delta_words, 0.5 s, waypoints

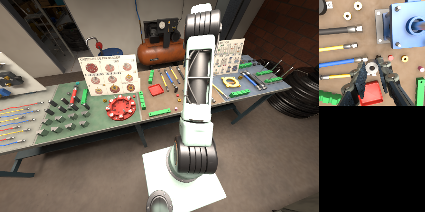R 198 464 688, 0 100 -1, 42 -1 -91, 23. Base. Camera 700, 0 82 58, 100 0 0

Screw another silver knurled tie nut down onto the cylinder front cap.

R right 100 up 5 near 26 ccw 17 close 11
